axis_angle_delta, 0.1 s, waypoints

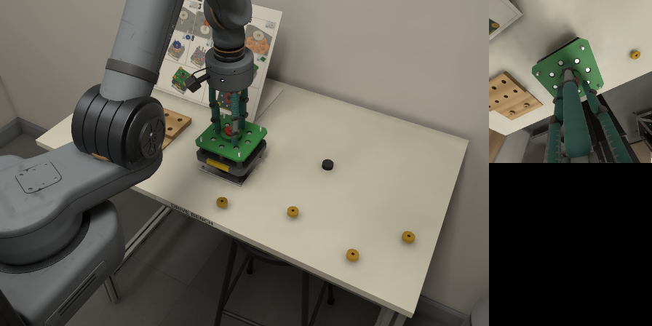R 553 -30 109, 0 0 -100, 24 -97 0, 51. Base. Camera -147 -461 781, 63 36 -69, 49 -87 0

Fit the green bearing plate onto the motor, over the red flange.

position: 0.0 0.0 -0.1; rotation: -0.10 -0.07 0.99 0.5; gripper: 6.1
base: 0.0 0.0 0.0
